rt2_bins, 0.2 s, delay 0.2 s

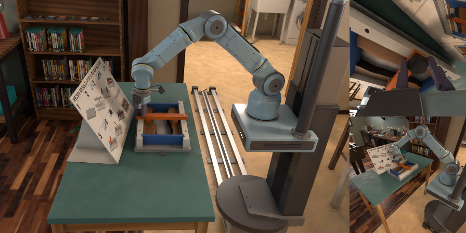R 633 145 890, 0 0 -100, 69 -72 0, 37. Base. Camera 598 1338 1555, -7 -87 -49, -100 6 5

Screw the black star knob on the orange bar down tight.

0 132 129 128 128 130 71 165 128 128 128
